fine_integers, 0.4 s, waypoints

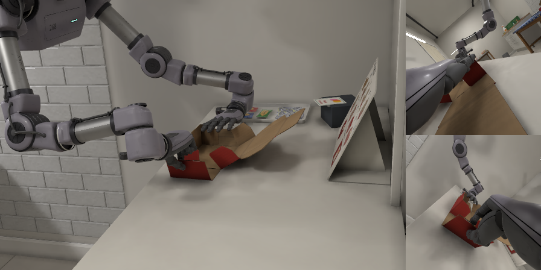R 485 -186 59, 17 48 -86, 6 87 50, 0, tips 14 33 123, 20 47 123, 5 45 63, -12 43 56, -28 40 51. L 504 103 -7, -5 -59 -81, 15 79 -59, 31, tips 59 -102 74, 30 -144 96, 5 -153 102, -20 -144 97, -44 -122 85. Base. Camera 931 -1390 588, -29 90 -34, 96 28 -8
48536,-18607,5880,1582,28861,7621,0,1449,3292,12325,2041,4686,12338,500,4480,6320,-1176,4276,5586,-2765,3969,5092,50365,10346,-712,-2570,-29738,9780,3107,5945,-10243,7420,3040,-14404,9605,500,-15296,10169,-2007,-14424,9712,-4424,-12187,8532,0,0,0

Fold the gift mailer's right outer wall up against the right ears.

48555,-19382,8571,1674,28972,7111,127,1449,2993,12335,2048,4974,12356,500,4431,6357,-1173,4143,5581,-2732,3940,5150,50381,10190,-1532,-2782,-30393,9615,1531,5401,-10470,7419,2942,-13623,10484,500,-15383,10092,-2049,-14421,9711,-4399,-12097,8598,0,0,0
